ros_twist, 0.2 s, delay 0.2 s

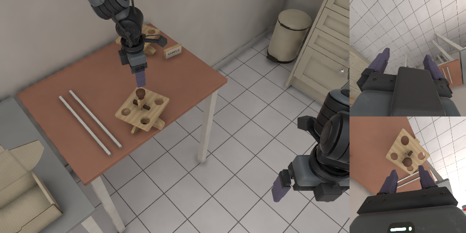R 13 -416 244, 0 0 -100, 93 37 0, 56. L 463 -32 363, 0 0 -100, 0 -100 0, 94. Base. Camera 687 -293 935, -59 0 -81, 0 100 0

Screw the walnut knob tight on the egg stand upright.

finished: true
